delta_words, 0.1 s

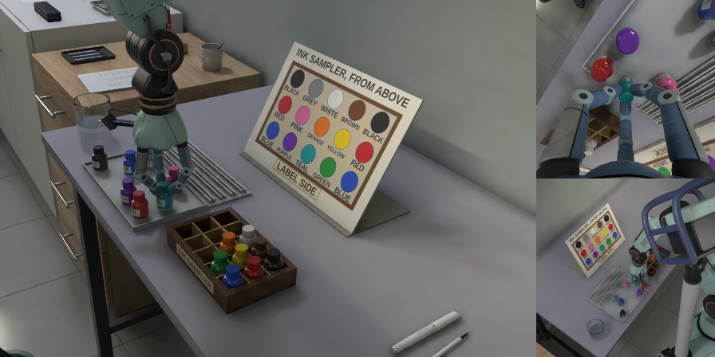R -164 535 873, 0 100 0, 65 0 76, 15, tips 0 -14 146, 14 8 146, -14 8 146. Base. Camera 1343, 2 51 86, 100 -4 0

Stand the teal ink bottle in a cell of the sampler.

R up 22 close 15t500512494i485491491m516491491 B500500500
